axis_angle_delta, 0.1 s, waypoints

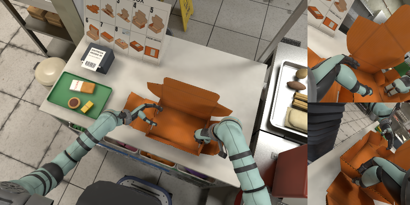R 437 -192 47, -5 -24 -97, 3 97 -24, 0, tips 13 32 104, 18 43 104, 3 44 106. L 462 18 92, 0 -99 -15, -96 -4 26, 66, tips 12 0 105, 17 -78 106, 4 -79 106. Base. Camera 182 -88 978, 35 15 -93, 36 -93 -2

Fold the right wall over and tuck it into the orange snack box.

right position: 1.6 0.0 -1.9; rotation: 0.04 1.00 -0.01 4.3; gripper: 0.0; thumb: 0.2 1.5 -0.5; index: -0.1 -0.6 -0.3; middle: 0.1 -0.6 -0.4
left position: 0.0 0.1 -0.6; rotation: -0.17 0.99 0.00 1.6; gripper: 6.8; thumb: 0.0 0.0 0.0; index: 0.0 0.0 0.0; middle: -0.7 -0.3 -0.1
base: 0.0 0.0 0.0
